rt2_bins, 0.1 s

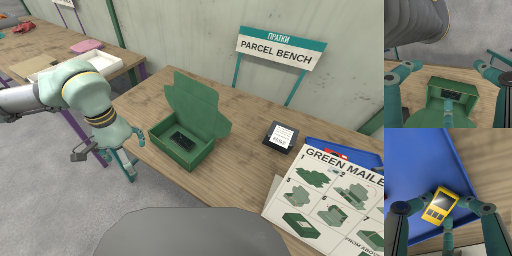R 362 -721 21, 1 0 -100, -99 -16 -1, 44, tips 0 -39 150, 21 14 148, -22 13 147. L 368 186 239, -5 -9 -99, 0 100 -9, 100, tips 0 58 147, 50 -29 147, -50 -28 147. Base. Head 0 48. Camera 103 -1 662, 67 0 -75, 0 -100 0

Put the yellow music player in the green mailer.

0 128 128 132 128 128 128 203 128 128 128 128 128 128 128 128 128 128 128 128 128 128 128 76 128 128 128 128 128 128 128 128 128 128 128 128 128 128
